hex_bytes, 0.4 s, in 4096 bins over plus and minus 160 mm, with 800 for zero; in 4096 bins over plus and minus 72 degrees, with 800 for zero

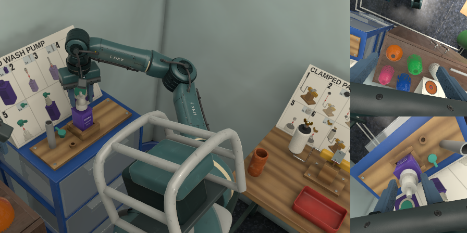R -203 815 892, -1 100 0, -87 -1 -48, 44. L -320 634 476, 0 100 0, -49 0 -87, 110. Base. Camera 960, 7 69 72, 99 -11 0

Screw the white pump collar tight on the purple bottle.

7FC7FF88C7FE8046DF99A800800800800800800000800800800
